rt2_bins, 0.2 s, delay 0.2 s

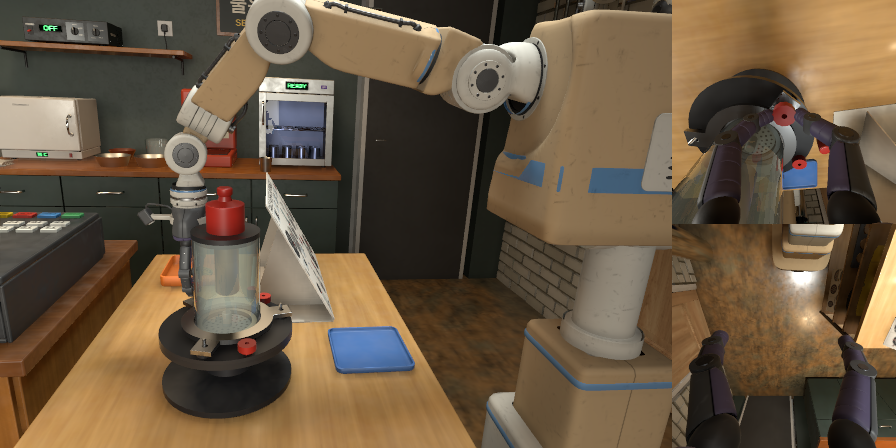R 385 -139 474, 0 0 -100, 0 100 0, 126, tips 0 -74 146, 0 74 147. L 105 725 149, 0 0 -100, 100 -6 0, 20, tips 0 19 146, 0 -18 146. Base. Camera -649 558 480, 96 -11 -27, -10 -99 4

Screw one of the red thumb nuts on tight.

0 128 128 128 128 128 128 0 128 128 128 128 128 128 128 128 124 128 128 128 243 128 128 128 128 128 128 128 128 128
